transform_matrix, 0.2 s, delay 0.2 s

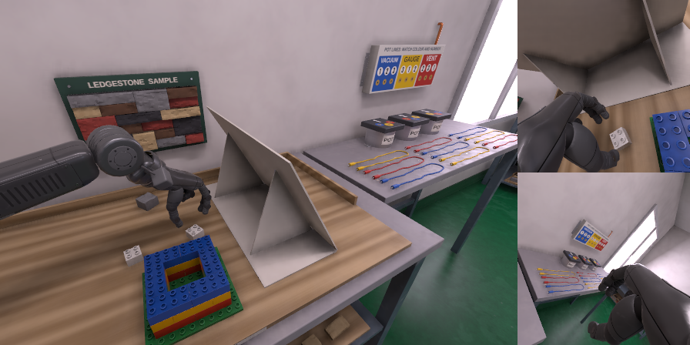R 452 -371 361, 49 -18 -85, 80 -30 52, 50, tips 15 15 124, 24 80 126, 6 80 125, -10 40 66, -21 39 60. L 588 181 81, 0 0 -100, -80 61 0, 50, tips 15 -14 124, 24 -79 126, 7 -79 125, -10 -41 66, -21 -39 59. Base. Camera 177 3 424, 87 4 -48, 4 -100 -1
right matrix: 0.349 0.801 0.487 0.452 0.937 -0.300 -0.179 -0.371 0.003 0.519 -0.855 0.361; gripper: 0.050; thumb: 0.015 0.015 0.124; index: 0.024 0.080 0.126; middle: 0.006 0.080 0.125; ring: -0.010 0.040 0.066; little: -0.021 0.039 0.060
left matrix: -0.605 -0.796 -0.002 0.588 -0.796 0.605 0.002 0.181 -0.001 0.003 -1.000 0.081; gripper: 0.050; thumb: 0.015 -0.014 0.124; index: 0.024 -0.079 0.126; middle: 0.007 -0.079 0.125; ring: -0.010 -0.041 0.066; little: -0.021 -0.039 0.059
base: 0.000 0.000 0.000

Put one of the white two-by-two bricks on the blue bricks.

right matrix: 0.349 0.801 0.487 0.452 0.937 -0.300 -0.178 -0.371 0.004 0.519 -0.855 0.361; middle: 0.006 0.081 0.126; ring: -0.010 0.041 0.066
left matrix: -0.618 -0.786 -0.001 0.589 -0.786 0.618 0.000 0.181 0.000 0.001 -1.000 0.078; gripper: 0.051
